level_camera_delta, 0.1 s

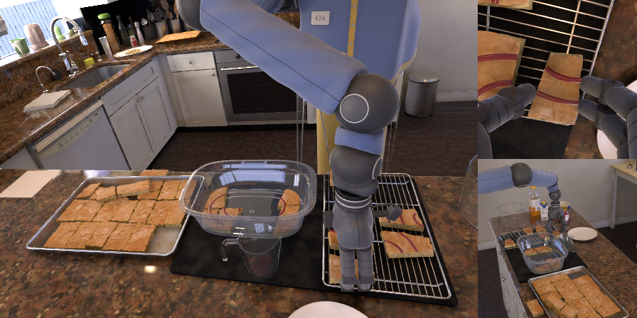R 143 569 407, 0 100 0, -8 0 -100, 50, tips 0 -37 176, 15 35 178, -15 35 178. Base. Camera 615, -9 55 83, 99 15 0

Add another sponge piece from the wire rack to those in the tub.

R500489500500500500497t500502500i500499500m500499500 B500500500
